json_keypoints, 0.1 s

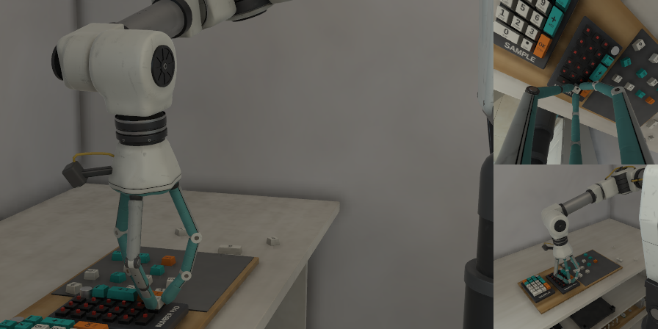R 434 9 47, -2 -12 -99, -3 -99 12, 14, tips 0 -11 199, 13 8 200, -12 7 200. Base. Camera 138 891 399, 20 -96 -20, -98 -20 1
{"arm": {"points": [436.4, 23.3, 166.6, 434.4, 26.4, 45.5, 433.4, -7.6, 49.4], "thumb": [0.0, -11.1, 198.7], "index": [13.2, 8.0, 199.6], "middle": [-12.0, 6.8, 199.6]}, "base": [0.0, 0.0, 0.000]}

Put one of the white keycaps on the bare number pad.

{"arm": {"points": [435.9, 23.0, 166.2, 434.6, 27.0, 44.9, 433.5, -9.0, 49.2], "thumb": [0.0, -13.1, 198.7], "index": [14.2, 9.0, 199.6], "middle": [-13.0, 7.8, 199.6]}}
